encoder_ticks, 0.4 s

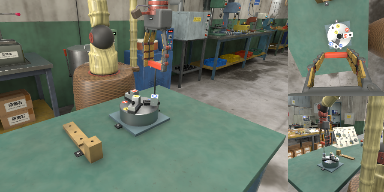R joints -18 -9 32 98 0 59 -88, 476 146 222, 0 1 -100, -96 -28 0, 79. Torso joints 154. Camera 1087 -90 388, -87 28 -41, 30 96 2
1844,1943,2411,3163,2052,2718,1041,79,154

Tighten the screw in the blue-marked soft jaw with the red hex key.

1844,1942,2409,3162,2052,2724,985,69,154
